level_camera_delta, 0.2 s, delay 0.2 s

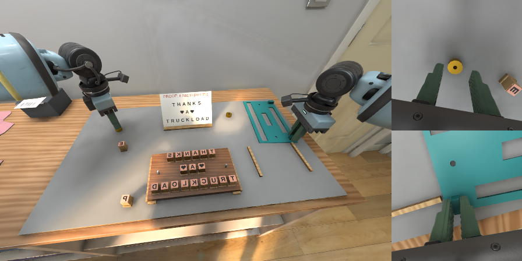R 342 374 324, -1 100 0, -1 0 100, 11. L -285 347 366, 0 100 -1, 58 -1 -81, 37. Base. Head 0 47. Camera 1225, 0 73 68, 100 0 0

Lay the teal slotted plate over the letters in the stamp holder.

R500484501500500500489 L500500501 B500500500 E500500
